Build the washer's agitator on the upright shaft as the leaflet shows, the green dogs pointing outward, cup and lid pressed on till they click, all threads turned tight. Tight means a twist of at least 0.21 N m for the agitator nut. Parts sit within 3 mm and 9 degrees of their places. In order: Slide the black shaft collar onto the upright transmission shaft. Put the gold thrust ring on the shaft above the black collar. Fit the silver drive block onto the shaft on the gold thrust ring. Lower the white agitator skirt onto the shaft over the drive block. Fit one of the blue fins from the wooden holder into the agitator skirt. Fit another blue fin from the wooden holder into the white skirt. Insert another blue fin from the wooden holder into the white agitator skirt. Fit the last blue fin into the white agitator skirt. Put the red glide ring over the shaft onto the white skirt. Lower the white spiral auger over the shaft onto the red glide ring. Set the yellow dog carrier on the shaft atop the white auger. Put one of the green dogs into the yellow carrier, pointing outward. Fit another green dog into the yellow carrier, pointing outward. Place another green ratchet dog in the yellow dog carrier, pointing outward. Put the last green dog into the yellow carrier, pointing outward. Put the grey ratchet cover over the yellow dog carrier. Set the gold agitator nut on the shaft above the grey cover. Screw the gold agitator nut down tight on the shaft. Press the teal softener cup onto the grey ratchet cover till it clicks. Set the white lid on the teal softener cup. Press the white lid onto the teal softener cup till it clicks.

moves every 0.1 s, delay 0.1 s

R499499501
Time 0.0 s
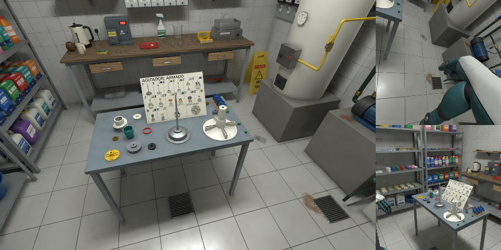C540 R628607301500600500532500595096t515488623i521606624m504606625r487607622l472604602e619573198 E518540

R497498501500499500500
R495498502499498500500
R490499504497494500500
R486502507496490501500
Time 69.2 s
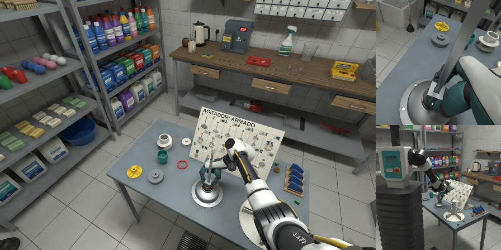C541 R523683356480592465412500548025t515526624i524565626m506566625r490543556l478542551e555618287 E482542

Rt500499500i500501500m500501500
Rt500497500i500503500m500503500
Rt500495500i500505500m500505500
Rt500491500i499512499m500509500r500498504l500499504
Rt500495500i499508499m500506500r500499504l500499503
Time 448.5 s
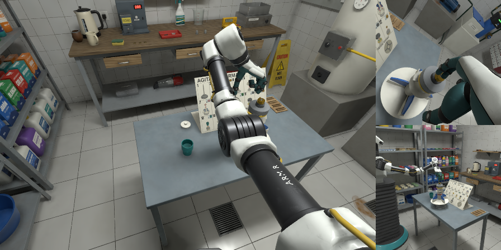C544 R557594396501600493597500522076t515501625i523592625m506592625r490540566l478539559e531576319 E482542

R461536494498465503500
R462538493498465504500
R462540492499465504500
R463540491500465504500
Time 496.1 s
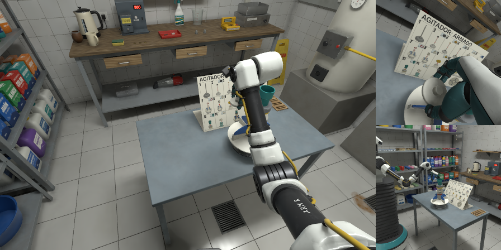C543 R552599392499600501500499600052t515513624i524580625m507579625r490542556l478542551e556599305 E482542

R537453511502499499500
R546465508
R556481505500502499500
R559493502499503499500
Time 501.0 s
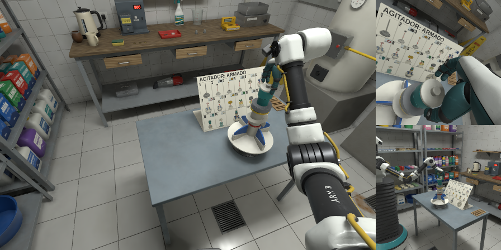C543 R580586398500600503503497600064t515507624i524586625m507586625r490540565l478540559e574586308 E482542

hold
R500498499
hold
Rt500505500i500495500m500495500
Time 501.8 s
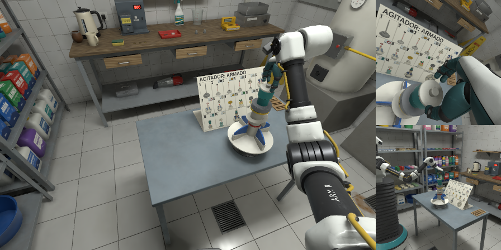C543 R580586398500600503503497600054t515512624i524581625m507581625r490540566l479539560e573585308 E482542

Rt500504500i500495500m500495500
Rt500504500i500495500m500495500
Rt500504500i500495500m500495500
Rt500504500i500495500m500495500
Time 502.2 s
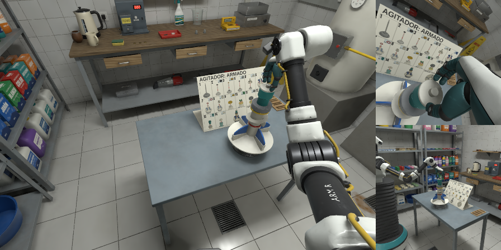C543 R580586398500600503503497600042t515517624i524574625m507574625r490540566l479539560e573585309 E482542

Rt500504500i500495500m500495500
R499498498t500504500i500495500m500495500
Rt500504500i500495500m500495500
Rt500505500i500495500m500495500
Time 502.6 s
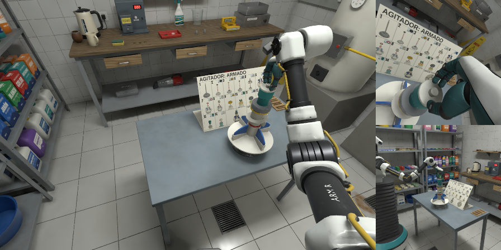C543 R580586398500600503503497600031t515521624i524568625m507568625r490540566l479539560e573585309 E482542

Rt500505500i500495500m500495500
Rt500505500i500495500m500495500
Rt500505500i500495500m500495500
Rt500505500i500495500m500495500
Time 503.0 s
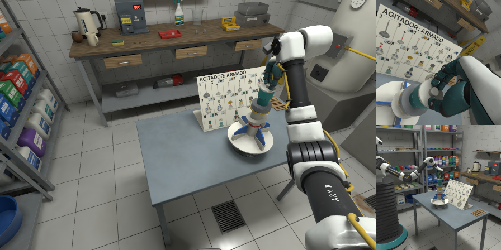C543 R580586398500600503503497600019t515527625i524562625m507561625r490540566l479539560e574585308 E482542

Rt500505500i500495500m500495500
Rt500505500i500495500m500495500
Rt500501500i500499500m500499500
Rt500507498i499497498m500498498l500500499
Rt501513496i498494498m499495497r500500497l500500498
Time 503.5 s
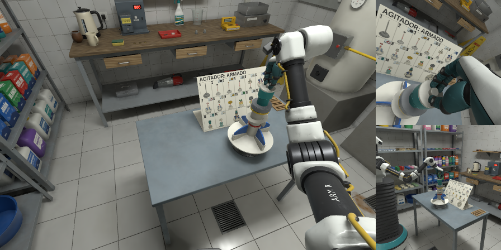C543 R580586398500600503503497600012t515531625i524558626m507557626r490540566l479539560e574585308 E482542

Rt501517494i498492497m499493496l501500497
Rt501515495r500500497
Rt501515495i498491497m500492497r500500497l501500497
Rr500500497
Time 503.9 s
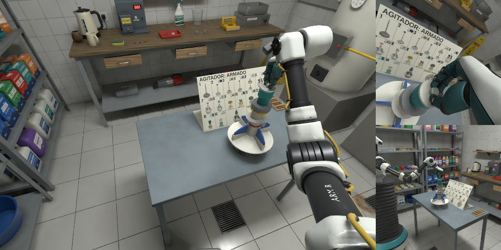C543 R580586398500600503503497600009t515533624i524558626m506557625r490540562l480539557e574585308 E482542

Rr500500497l500500498
Rr500500497l500500498
hold
Rr500501498l500501498
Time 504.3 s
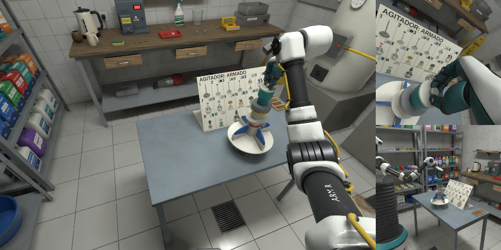C543 R580586398500600503503497600009t515533624i524557626m507556625r491540559l479539553e574585308 E482542

hold
hold
Rr499501499l500501499
hold
hold
Rr500501499l500501499
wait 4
R499503498
R499506498
R499510498
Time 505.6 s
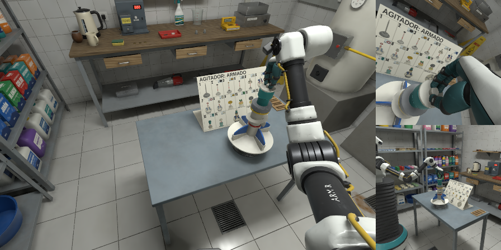C543 R580586398500600503503497600009t515533624i524557626m507556625r490542556l478542551e574585308 E482542

R499513499
hold
hold
R499512500
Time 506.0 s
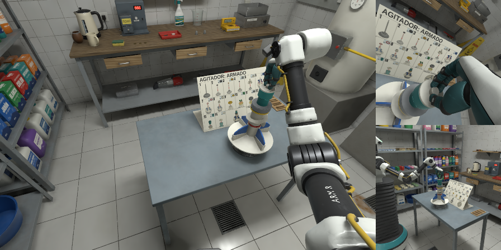C543 R580587399500600504503496600009t515533624i524558626m507557625r490542556l478542551e575586309 E482542

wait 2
R499510499
R499507499
R499504499
R499502499
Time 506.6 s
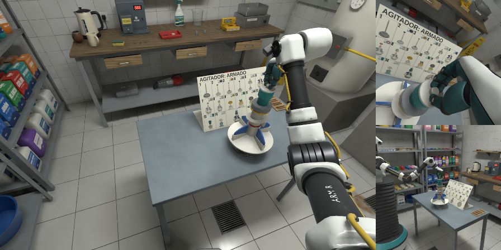C543 R580586399500600503503497600009t515533624i524558626m507557625r490542556l478542551e575586309 E482542

R499499499
R499497499
hold
R499497498
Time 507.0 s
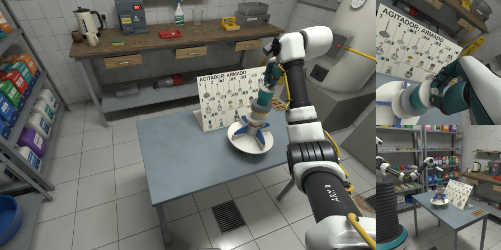C543 R580586398500600503503497600009t515533624i523557626m507556625r490542556l478542551e574585308 E482542

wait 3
R499497498
R499496498
hold
hold
Rt501508498i499496499m500496499
Rt500501500i500500501m500499500
Rt500498500i500502500m500502500
Rt500496499i500504499m500504499
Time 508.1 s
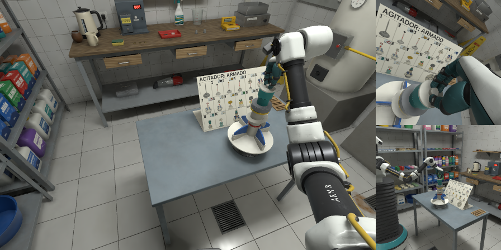C543 R580586398500600503503497600011t515532624i524558626m507557626r490542556l478542551e574585308 E482542

Rt500490500i501514500m500513499r500499502l500499501
R499498498t500492500i500512499m500513499r500497503l501497503
Rt500497500i500506499m500508500r500499506l501498505
Rm500501500r500499504
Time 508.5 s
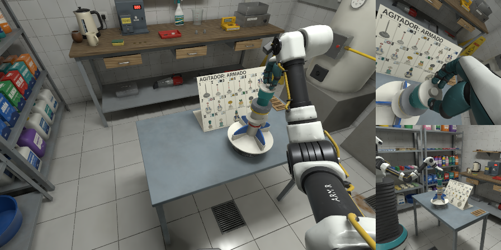C543 R580586398500600503503497600030t515524624i524570626m507568625r490541558l478540552e574585308 E482542

Rt500501500i500499500r500500503l500500502
Rr500500502l500500503
Rr500500502
Rr500500502l500500503
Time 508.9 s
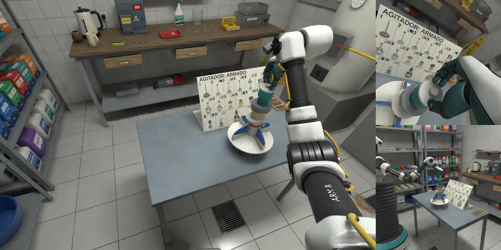C543 R580586398500600503503497600030t515524624i524570625m507569625r490540563l478539557e574585308 E482542

R499491498r500500502
R499478498r500500502
R503467498
R509464497
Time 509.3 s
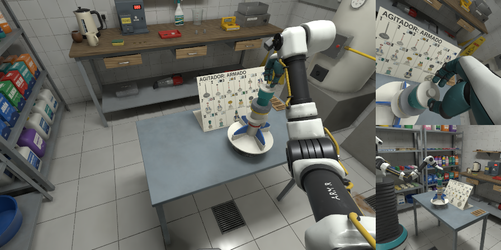C543 R580581398500600503503497600030t515524624i524570625m507569625r490540565l478539559e573584309 E482542

R521469496
R534476496
R544484496
R548489496
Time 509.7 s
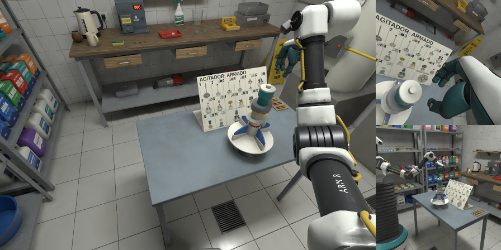C543 R589571397500600502503498600030t515524624i524570625m507569625r490540566l478539559e575575312 E482542

R547492495
R544493495
R533493496
R517495497
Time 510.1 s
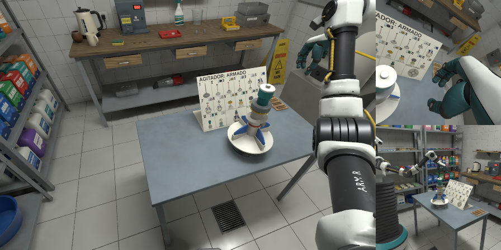C543 R607569396500600502503498600030t515524624i524570625m507569625r490540566l478539559e582568311 E482542

R504497498
hold
hold
hold
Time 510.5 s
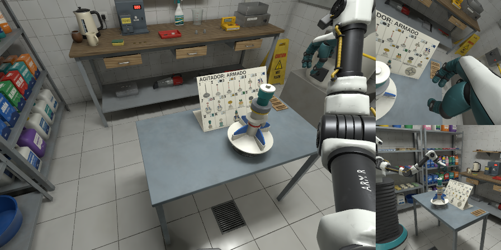C543 R610568395500600503503497600030t515524624i524570625m507569625r490540566l478539559e584566310 E482542

hold
hold
hold
hold
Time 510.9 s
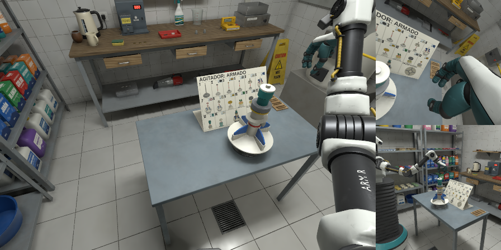C543 R610568395500600503503497600030t515524624i524570625m507569625r490540566l478539559e584566310 E482542

hold
hold
hold
hold
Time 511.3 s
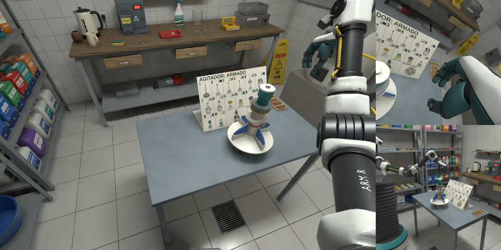C543 R610568395500600503503497600030t515524624i524570625m507569625r490540566l478539559e584566310 E482542

done
